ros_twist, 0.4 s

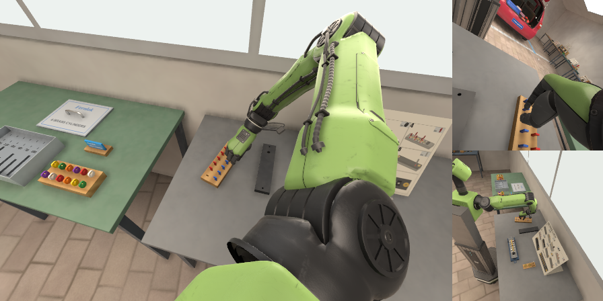R 367 -380 96, 15 9 -98, -2 100 8, 4, tips 15 33 125, 15 60 126, 7 44 74, -10 40 66. Base. Head -46 52. Camera 103 -55 682, 43 -45 -78, -72 -70 0

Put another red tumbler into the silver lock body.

twist: {linear: {x: 0.001, y: -0.001, z: -0.001}, angular: {x: 0.00, y: 0.00, z: 0.00}}
gripper: {position: 0.004}
thumb: {thumb_x: 0.000, thumb_y: 0.000, thumb_z: 0.000}
index: {index_x: 0.000, index_y: 0.000, index_z: 0.000}
middle: {middle_x: 0.000, middle_y: 0.000, middle_z: 0.000}
ring: {ring_x: 0.000, ring_y: 0.000, ring_z: 0.000}
cmd_vel: {linear: {x: 0.038, y: 0.003}, angular: {z: 0.366}}
head: {pan: 0.00, tilt: 0.00}
